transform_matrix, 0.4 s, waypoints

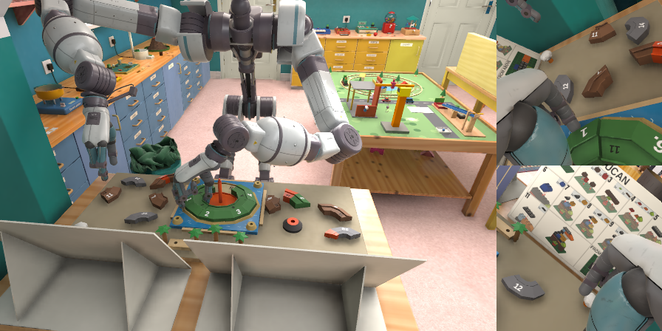R 698 -312 166, 0 0 -100, 98 18 0, 39, tips 22 17 154, 21 99 155, 9 54 93. L 683 -75 52, 2 -1 -100, -37 93 -1, 34, tips 21 -21 153, 22 -94 155, 9 -55 79. Base. Camera 1430 183 648, -85 -10 -52, -12 99 0
right matrix: -0.177 0.984 -0.003 0.698 0.984 0.177 -0.002 -0.312 -0.002 -0.003 -1.000 0.166; gripper: 0.039; thumb: 0.022 0.017 0.154; index: 0.021 0.099 0.155; middle: 0.009 0.054 0.093
left matrix: -0.929 -0.368 0.023 0.683 -0.368 0.930 -0.005 -0.075 -0.019 -0.013 -1.000 0.052; gripper: 0.034; thumb: 0.021 -0.021 0.153; index: 0.022 -0.094 0.155; middle: 0.009 -0.055 0.079
base: 0.000 0.000 0.000

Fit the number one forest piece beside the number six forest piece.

right index: 0.022 0.098 0.155; middle: 0.009 0.054 0.092
left matrix: -0.929 -0.368 0.023 0.683 -0.369 0.930 -0.005 -0.075 -0.019 -0.013 -1.000 0.052; gripper: 0.040; thumb: 0.021 -0.015 0.153; index: 0.022 -0.099 0.155; middle: 0.009 -0.054 0.087
